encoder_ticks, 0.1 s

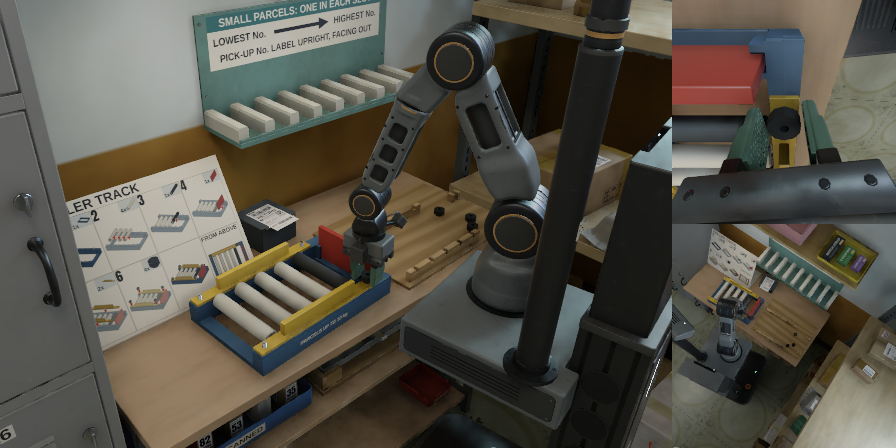R joints -14 20 139 0 20 100, 344 73 78, 0 0 -100, -100 -9 0, 36. Torso joints 484. Base. Camera -284 970 852, 54 -67 -51, -78 -63 1
1883,2277,3635,2044,2278,3184,36,484,0,0,2048

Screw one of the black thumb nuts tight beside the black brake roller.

1884,2277,3635,2046,2277,2865,36,484,0,0,2048
